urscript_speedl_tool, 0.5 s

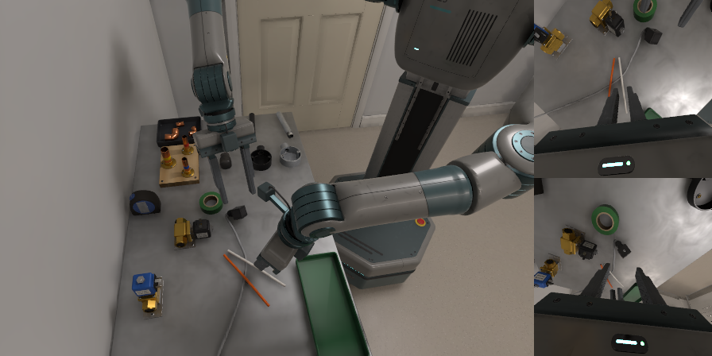R -61 623 476, 18 89 -41, 91 1 42, 60. L 3 660 322, -31 94 14, 53 5 85, 20. Camera 725, 1 77 64, 100 -1 0

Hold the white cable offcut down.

speedl(in_tool([0.027, -0.001, 0.066, 0.00, 0.01, -0.01]), a=5) # right
rq_move(136) # right
speedl(in_tool([-0.006, -0.002, 0.054, 0.00, 0.00, 0.00]), a=5) # left
rq_move(215) # left
